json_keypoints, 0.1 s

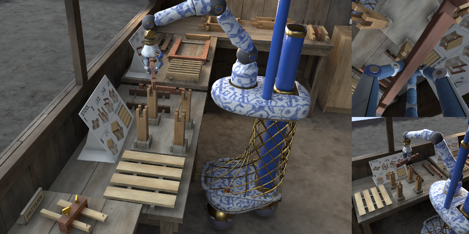R 537 200 1079, -2 -1 -100, 96 28 -2, 10, tips 0 -20 145, 4 8 142, -7 8 142. Base. Camera 170 1790 1816, 12 -84 -53, -99 -16 3
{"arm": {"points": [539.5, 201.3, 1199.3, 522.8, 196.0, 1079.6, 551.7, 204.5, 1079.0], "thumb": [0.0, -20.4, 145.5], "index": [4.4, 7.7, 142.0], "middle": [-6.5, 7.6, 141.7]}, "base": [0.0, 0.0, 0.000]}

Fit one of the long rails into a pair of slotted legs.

{"arm": {"points": [546.2, 239.9, 1202.0, 533.8, 237.9, 1082.3, 553.7, 240.6, 1081.9], "thumb": [0.0, 3.8, 132.5], "index": [-13.4, -7.7, 126.5], "middle": [11.2, -6.8, 127.2]}}
